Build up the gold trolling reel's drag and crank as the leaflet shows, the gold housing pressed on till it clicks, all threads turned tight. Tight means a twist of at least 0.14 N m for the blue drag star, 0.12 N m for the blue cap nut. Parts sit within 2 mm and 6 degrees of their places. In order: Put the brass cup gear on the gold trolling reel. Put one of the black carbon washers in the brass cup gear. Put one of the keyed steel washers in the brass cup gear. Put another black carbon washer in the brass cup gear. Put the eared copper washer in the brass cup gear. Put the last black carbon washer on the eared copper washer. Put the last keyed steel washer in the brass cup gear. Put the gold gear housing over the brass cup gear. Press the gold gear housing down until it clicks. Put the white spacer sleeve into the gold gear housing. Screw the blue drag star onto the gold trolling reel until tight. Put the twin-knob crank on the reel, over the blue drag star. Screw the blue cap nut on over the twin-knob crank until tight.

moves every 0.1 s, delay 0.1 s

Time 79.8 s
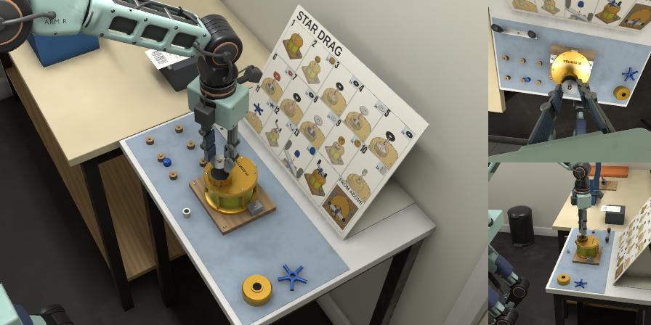C550 R491737450500600500582500442035e420627417

R500505500
hold
hold
hold
R500504500
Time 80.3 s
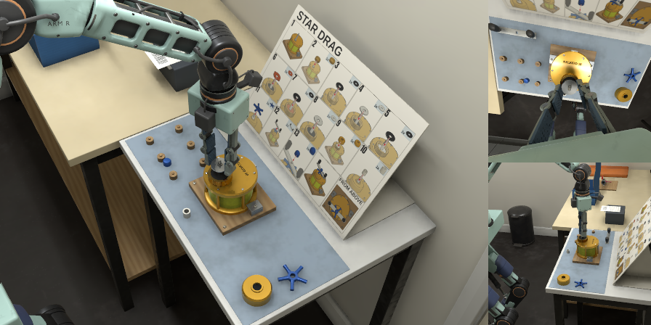C550 R491739450500600500582500442035e421627417

R500508500
R500510500
R500509500500500500510
R500505500
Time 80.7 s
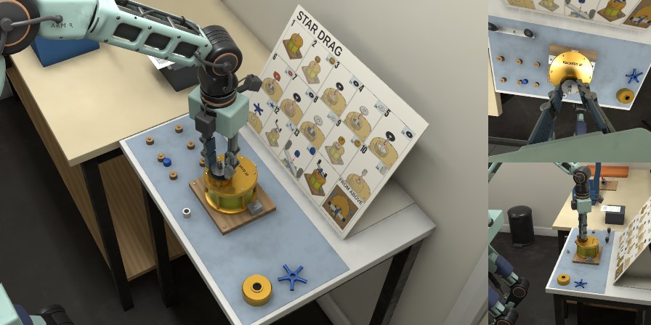C550 R491742450500600500582500442035e422628418

hold
R500500500
hold
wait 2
R500494500
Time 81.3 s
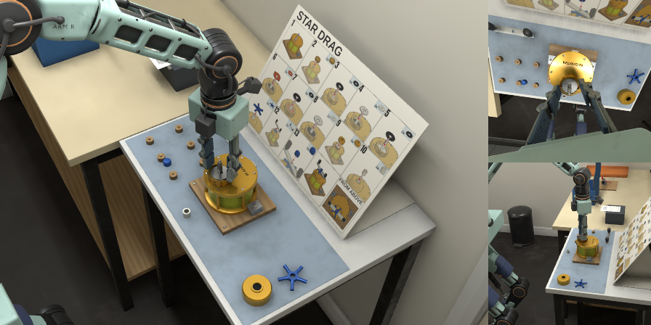C550 R491743450500600500582500442045e422629418

R500486499
R502476494
R504472487
R510479473
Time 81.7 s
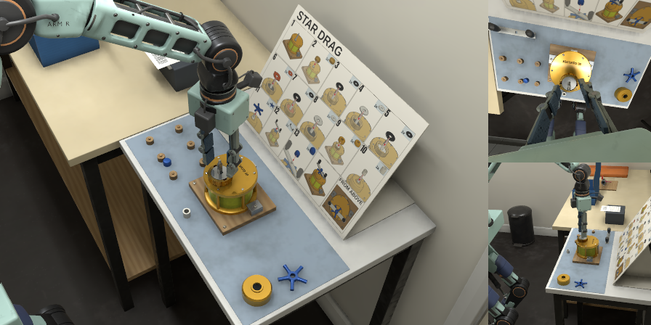C550 R492738449500600500582500442045e421627416

R514493460500500500528
R517508451
R517519449
R517526450e517506492
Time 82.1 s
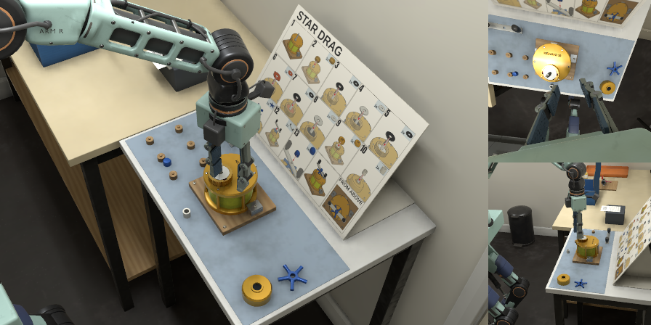C550 R497734434500600500582500442055e422624409

R518529450500501500500
R517530452
R516531453
R513530460
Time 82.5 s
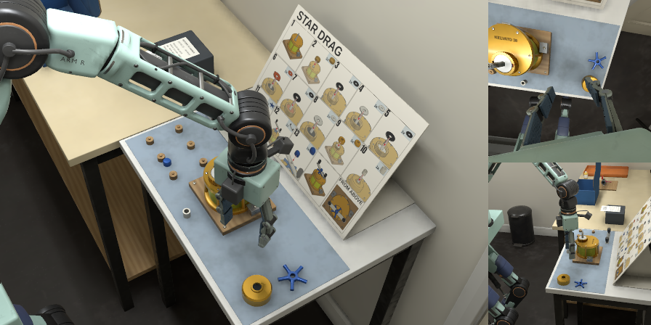C550 R504746412500600501581501442073e431627405

R511528467
R508521479
R504514490
R501507496
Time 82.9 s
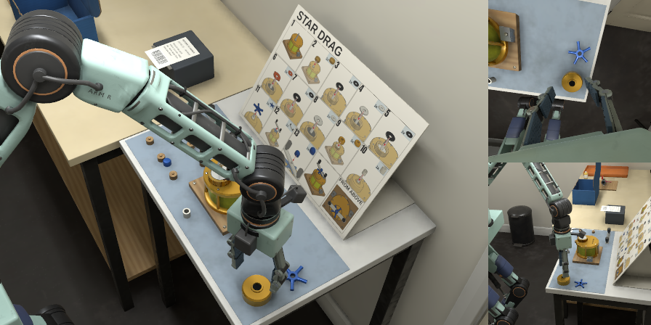C550 R509757398499600501581501442073e440633401

hold
hold
hold
R500503501
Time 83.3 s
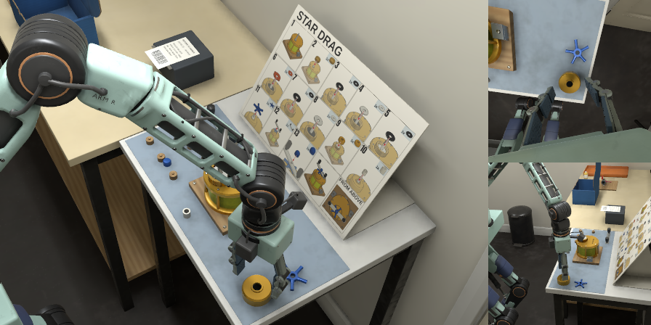C550 R509759397500600500581500442073e441633401

R500507501
R500513500
R500517500
R500515500
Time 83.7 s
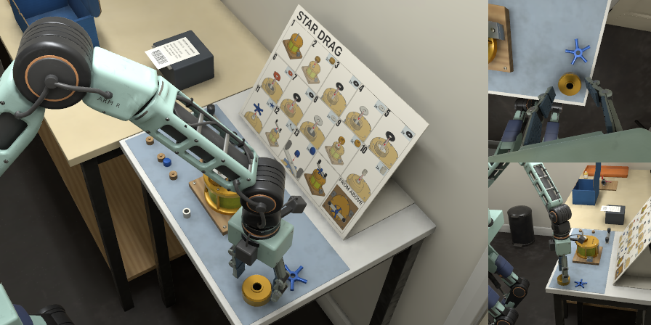C550 R509763397500600500581500442073e443635401

R499510500
hold
R500501500
hold
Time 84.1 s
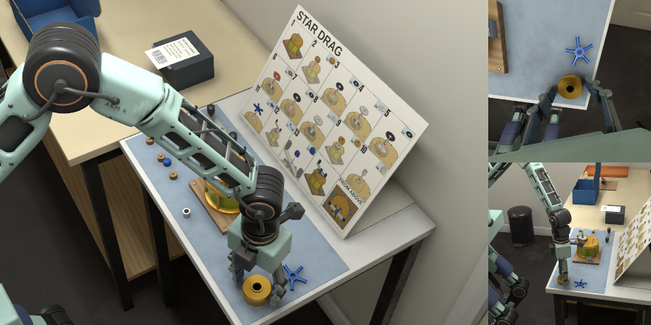C550 R509767397500600500581500442073e445637401

R501500500500500500477
hold
hold
hold
hold
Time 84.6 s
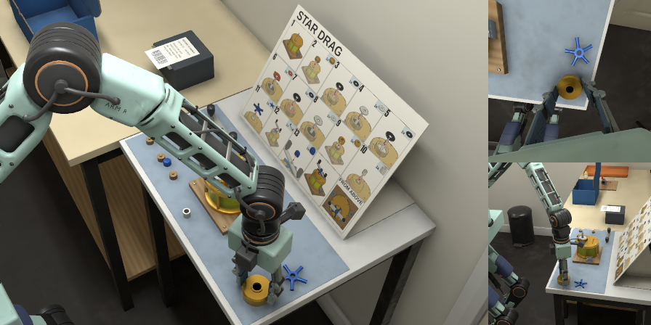C550 R509767397500600500581500442057e445637401

hold
hold
hold
R500494500
R499487501
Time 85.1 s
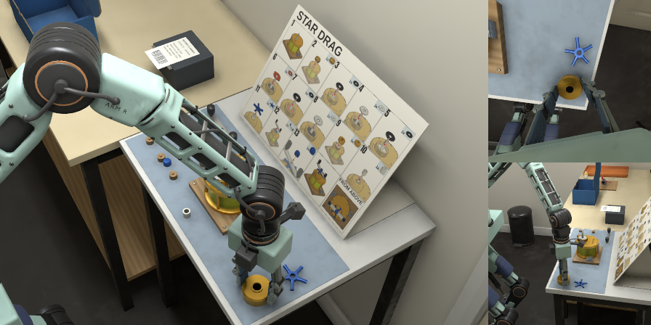C550 R509767397500600500581500442056e445637401

R497476507
R494468515
R491463528e475484511
R488462538
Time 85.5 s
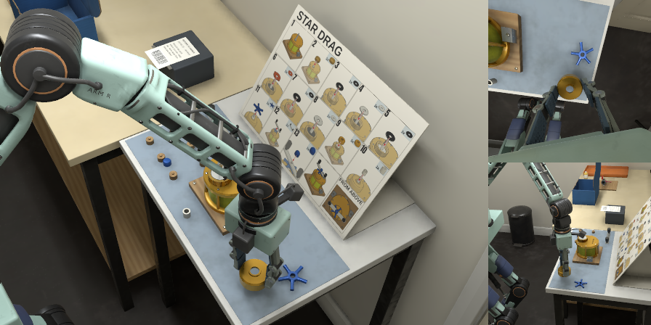C550 R508755401500600500581500442056e439632401

R485465544
R485469545
R484470548
R483472549
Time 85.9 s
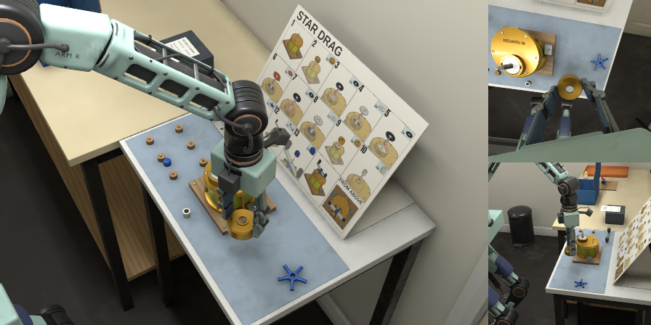C550 R502741420500600500581500442056e428626407

R483473549
R484476548
R486481544
R488489537
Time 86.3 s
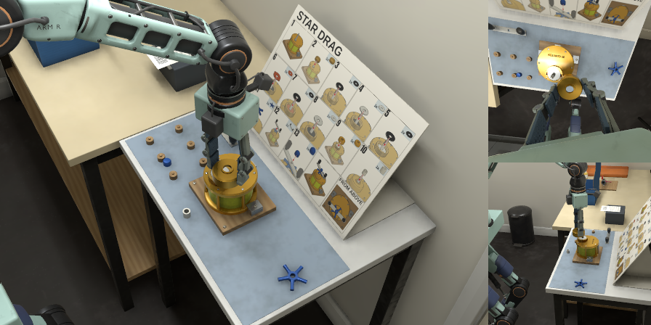C550 R495729441500600500581500442056e420624411

R491498525
R495505513
R499505504
R500502501
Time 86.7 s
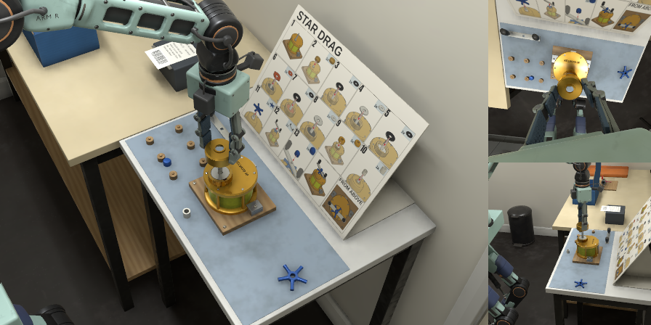C550 R491729451500600500581500442056e419625414

hold
hold
R500503500
R500508500
R500515500
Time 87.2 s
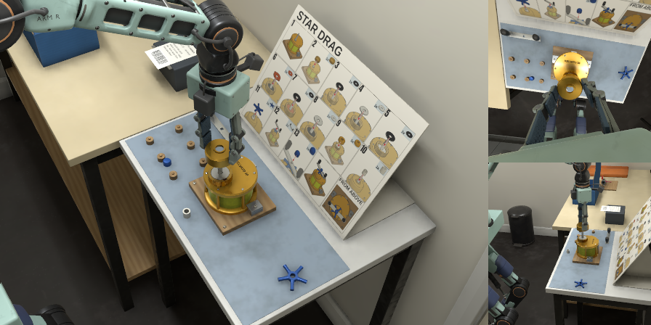C550 R491730451500600500581500442056e419625414

R500519500e503505508
R500522500
R499522500
R501516499
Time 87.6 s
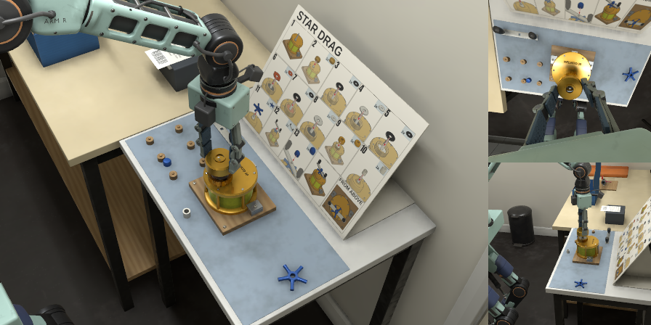C550 R491737451500600500581500442056e420627417

R501510500
hold
R499501500
hold
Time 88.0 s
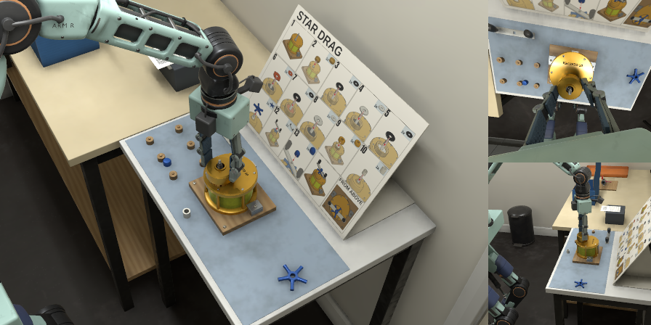C550 R492742451500600500581500442056e422629419

hold
R500502500
R500505500
R500507500
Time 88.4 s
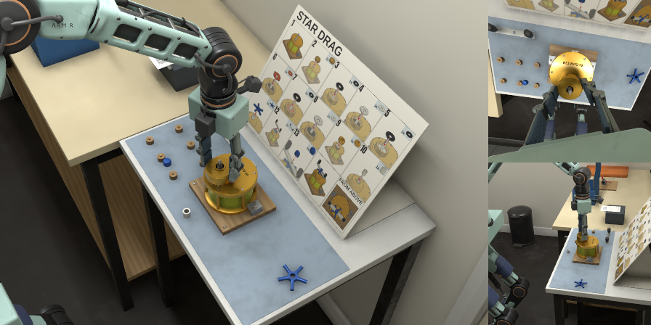C550 R491743451500600500581500442056e422629419

R500506500
R500504500
hold
hold
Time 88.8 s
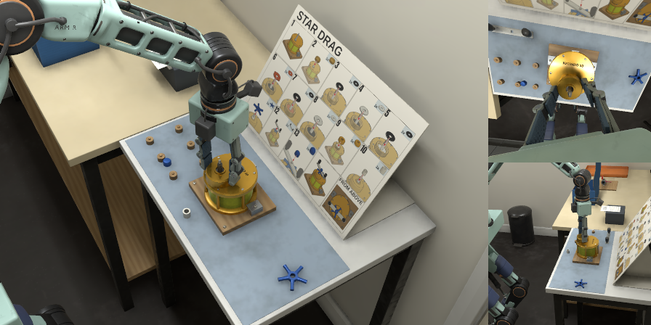C550 R491745451500600500581500442056e423629419

R500501500500500500511
hold
hold
hold
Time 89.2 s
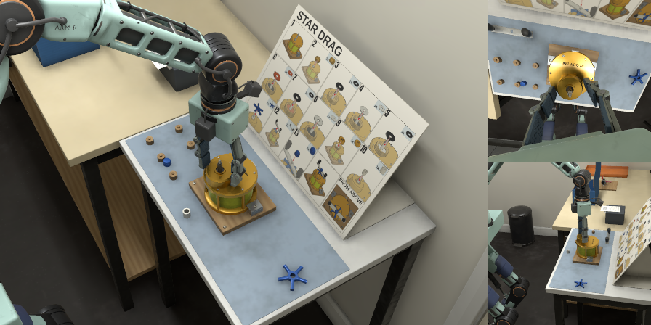C550 R491745451500600500581500442068e423630419

hold
hold
R500495500
R500490500
R500488500
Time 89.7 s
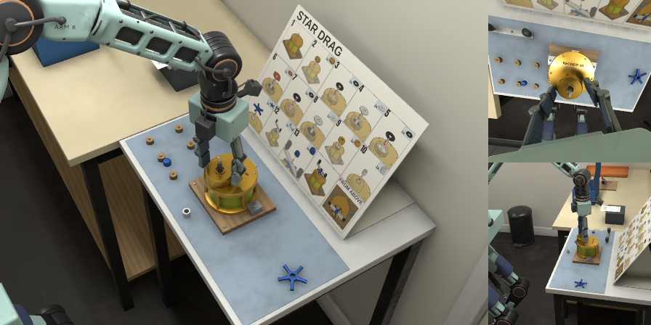C550 R491744451500600500581500442068e423629419

R500489500
R500493500
hold
hold
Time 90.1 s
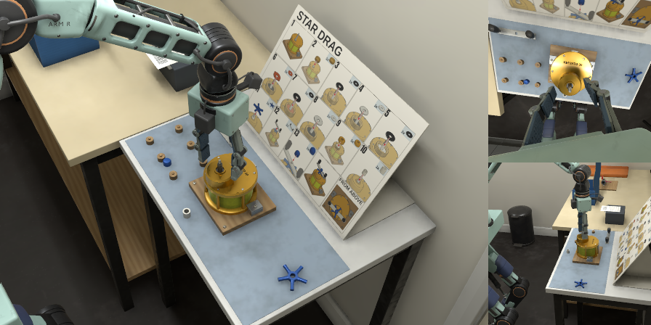C550 R491740451500600500581500442068e421628418

R500500499500500500462
hold
R500500500
hold
hold
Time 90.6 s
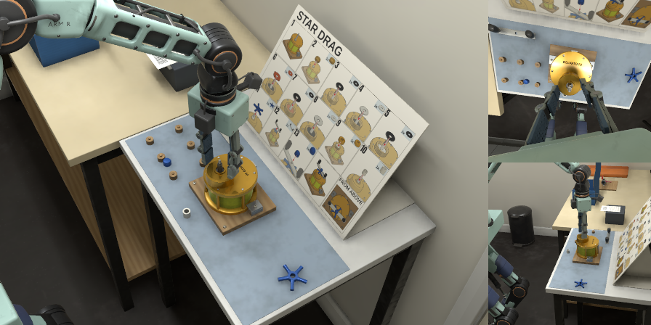C550 R491740450500600500581500442044e421628418

hold
R500501500
R500504500
R500507500
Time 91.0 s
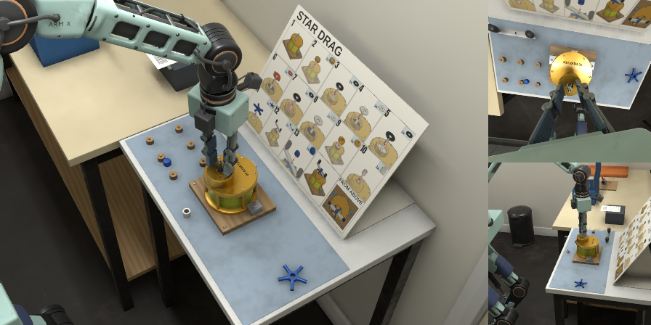C550 R491740451500600500581500442030e421628418

R500506500
R500502500
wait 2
R500505500
R500508500
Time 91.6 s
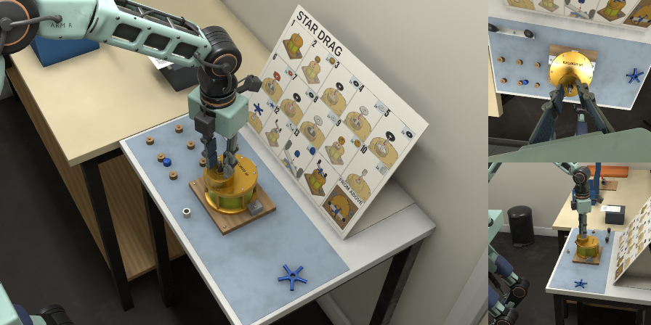C550 R491742450500600500581500442030e422628418

R500512500
R500515500
R500519500
R500521500
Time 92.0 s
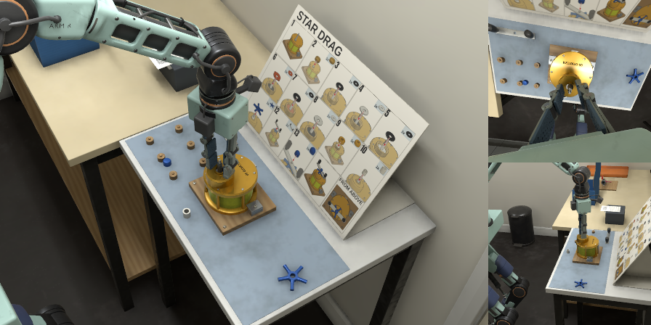C550 R491742450501600501581500442030e422628418

R500521501
hold
hold
R500514500
R500508500
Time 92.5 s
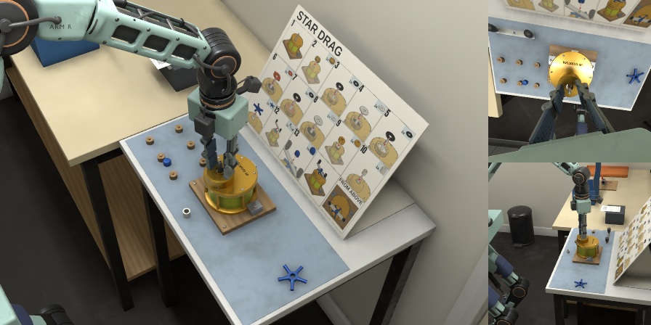C550 R491742450501600501581500442030e422629418

R500502500
R500496500500500500538
R500495500
hold
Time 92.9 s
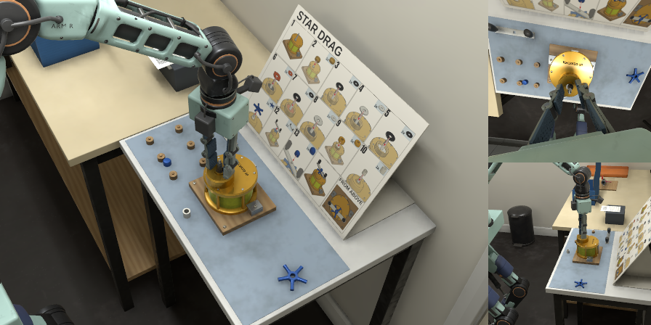C550 R491742450500600500581500442033e422628418

hold
hold
hold
hold
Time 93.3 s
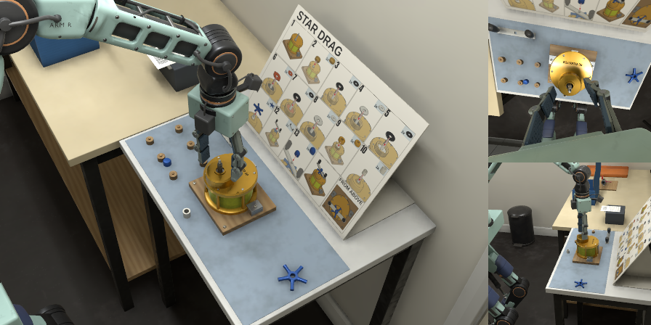C550 R491741450500600500581500442068e422628418

R500503500
R500507500
R500508500
R500507500
R500504500
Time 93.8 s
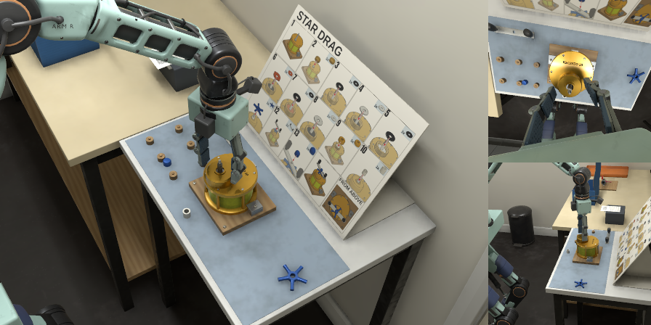C550 R491743450500600500581500442068e422629418

hold
hold
R500500500500500500482
hold
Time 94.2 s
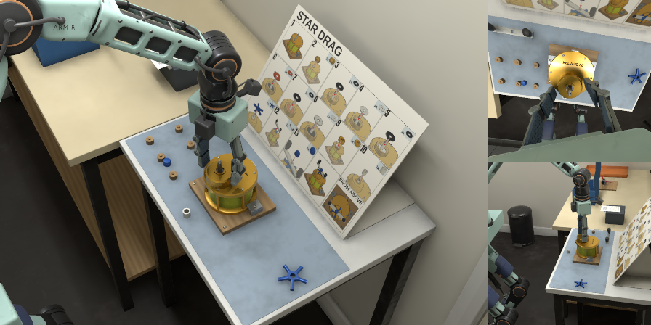C550 R491744450500600500581500442068e423629418

hold
hold
hold
hold
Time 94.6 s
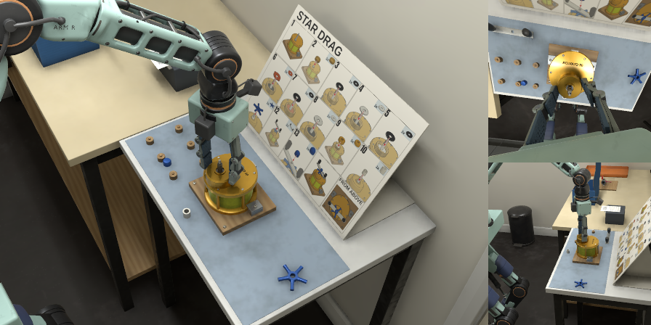C550 R491744450500600500581500442057e423629418

hold
hold
R500499500
R500498500
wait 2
R500498501500500500511
hold
R500498500
hold
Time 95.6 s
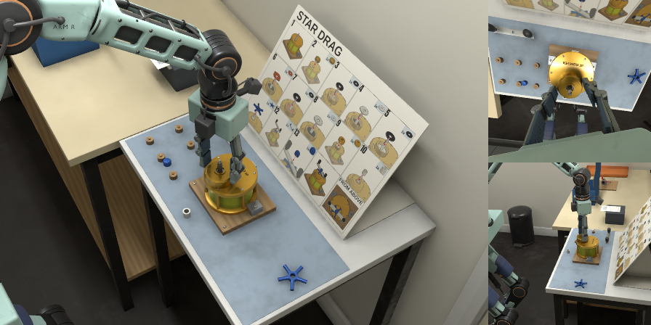C550 R491744451500600500581500442067e422629418

hold
hold
R500495500
R499489499
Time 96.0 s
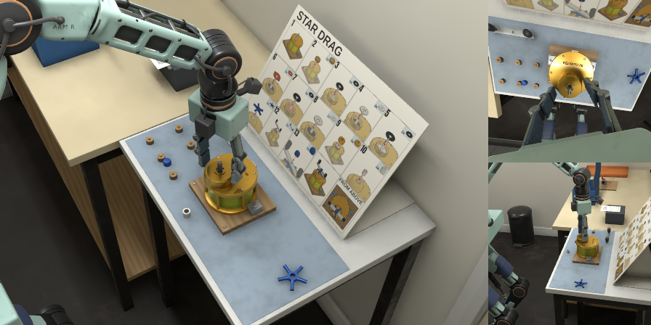C550 R491743450500600500581500442068e422629418

R495480498
R489475495
R479482490
R471495486500500500462
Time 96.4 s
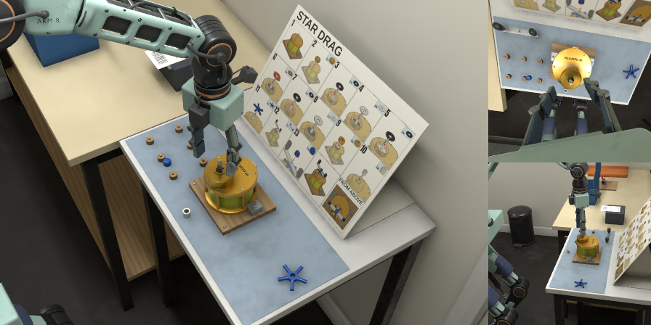C550 R488734449500600501581500442068e419625415

R470509486
R473520488e488495497
R482535492
R488546495
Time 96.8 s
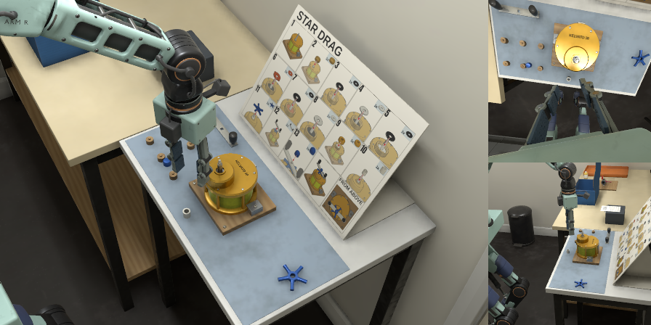C550 R476740443501600501581500442042e411620410

R494546497
R497538498
R499527499
R500516500
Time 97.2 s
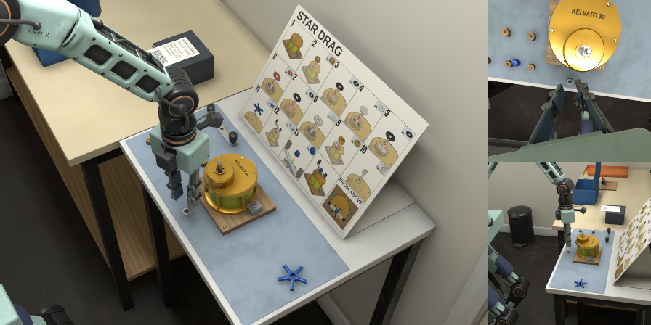C550 R473758442500600500581500442030e417625416

R500507500
hold
R500500500
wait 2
R500503500
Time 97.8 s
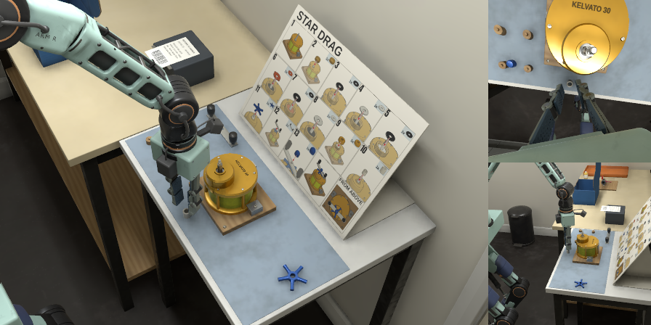C550 R474761442500600500581500442030e419627418

R500506500
R500510500
R500512500
R500511500
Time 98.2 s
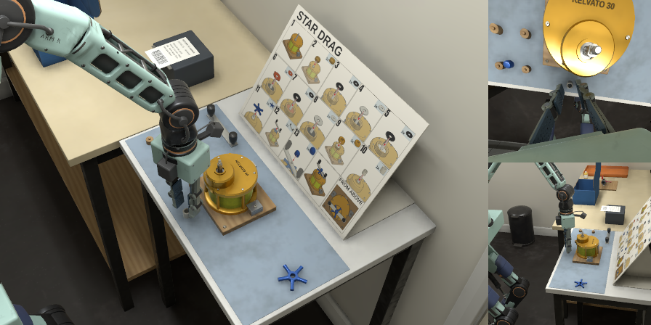C550 R474764442500600500581500442030e420628419

R500507500
R500503500
hold
hold
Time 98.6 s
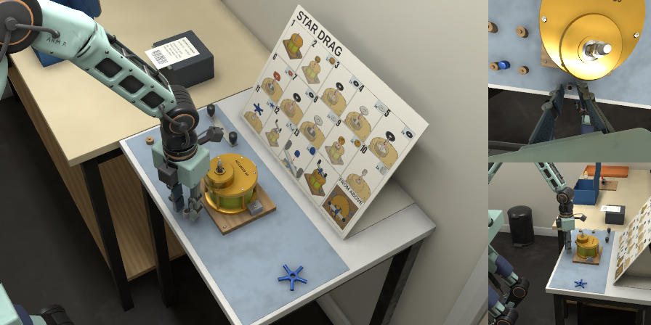C550 R473767442500600500581500442030e421629420

R500500500500500500482
hold
hold
hold
hold
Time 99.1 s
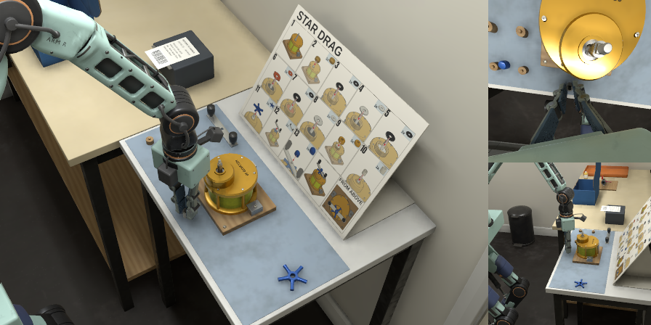C550 R473767442500600500581500442015e422629420

hold
R500494500
R500486500
R500472500
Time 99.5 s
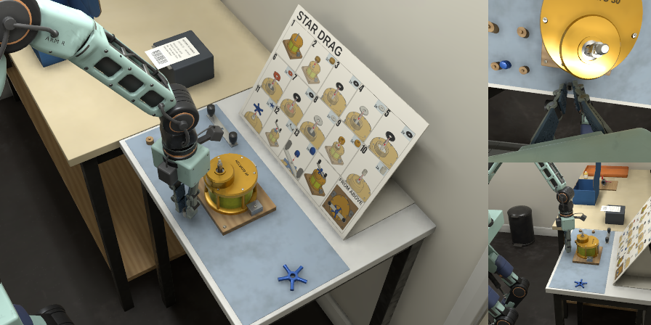C550 R473765442500600500581500442015e421629419

R501460501
R504450502
R508446503
R515445507
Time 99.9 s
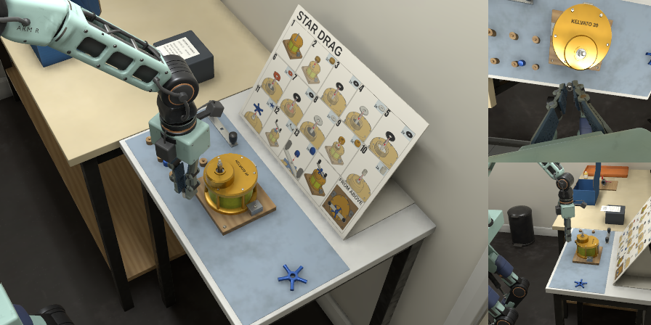C550 R475747443501600501581500442015e414622413

R522452510
R529468514e508507509
R532486515
R527497513
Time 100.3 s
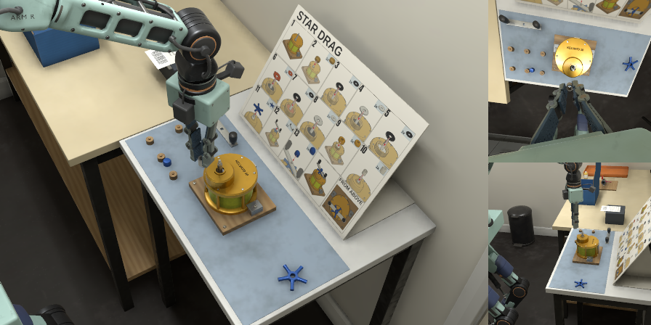C550 R485729447500600500581500442015e413621411

R518500508
R508501504
R502501502
hold
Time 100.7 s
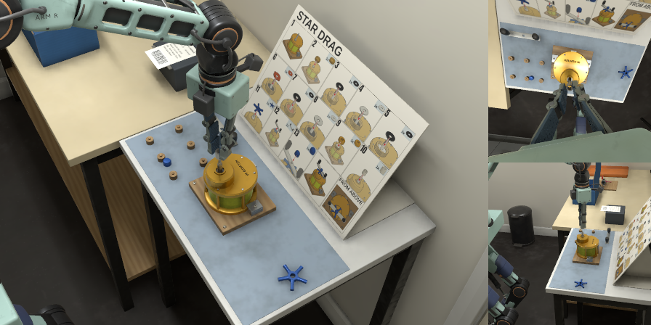C550 R491729450500600500581500442015e418625415

hold
R500503500
R500507500
R500511500
R500513500
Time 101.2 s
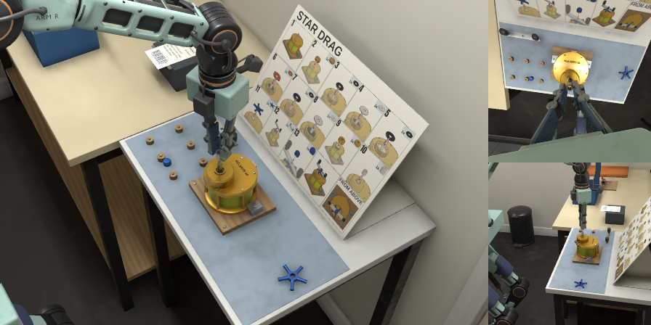C550 R491731450500600500581500442015e418625415

R500512500
R500508500
R500504500
hold
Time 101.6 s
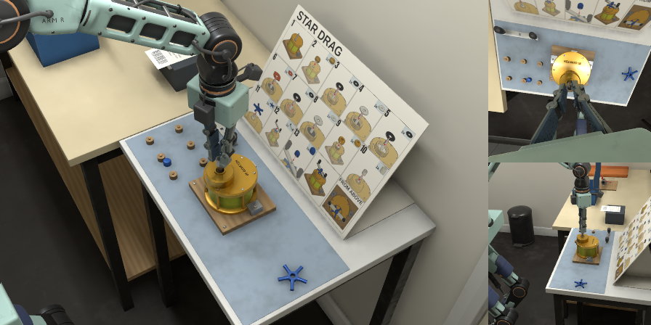C550 R491735450500600500581500442015e420626417

hold
R500500500
hold
R500503500
R500506500
R500510500
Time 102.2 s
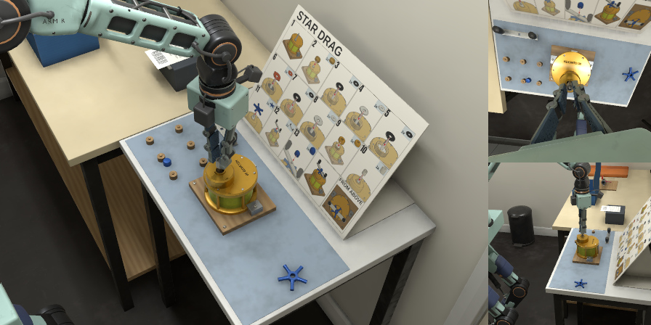C550 R491737450500600500581500442015e420627417

R500512500
R500510500
R500507500
R500504500
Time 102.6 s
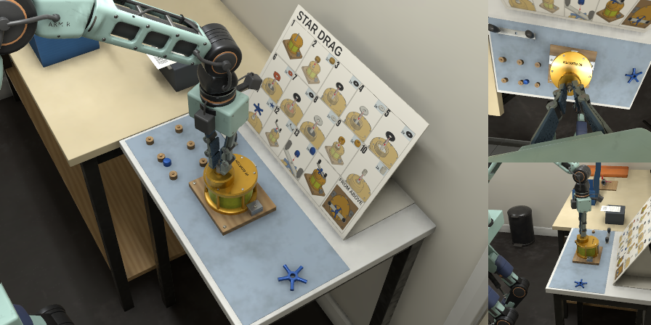C550 R491741450500600500581500442015e421628418

hold
hold
hold
R500500500500500500513
hold
